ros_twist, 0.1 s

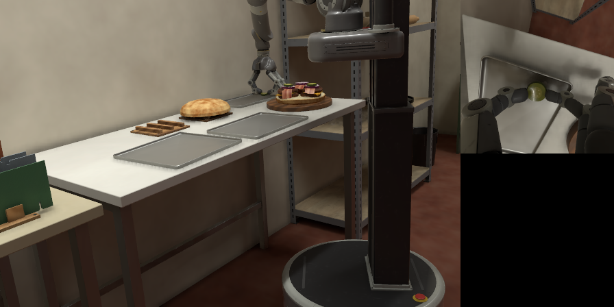R 389 -595 873, 1 -1 -100, -94 33 -2, 29, tips 0 -28 158, 30 118 163, 0 24 160, -30 121 160. Base. Camera 135 1706 1252, 18 -94 -28, -98 -17 -8

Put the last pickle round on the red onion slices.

twist: {linear: {x: -0.003, y: 0.003, z: 0.057}, angular: {x: 0.00, y: 0.00, z: 0.00}}
gripper: {position: 0.025}
thumb: {thumb_x: 0.000, thumb_y: 0.000, thumb_z: 0.000}
index: {index_x: 0.000, index_y: 0.000, index_z: 0.000}
middle: {middle_x: 0.000, middle_y: 0.000, middle_z: 0.000}
ring: {ring_x: 0.000, ring_y: 0.000, ring_z: 0.000}
cmd_vel: {linear: {x: 0.000, y: 0.000}, angular: {z: 0.00}}
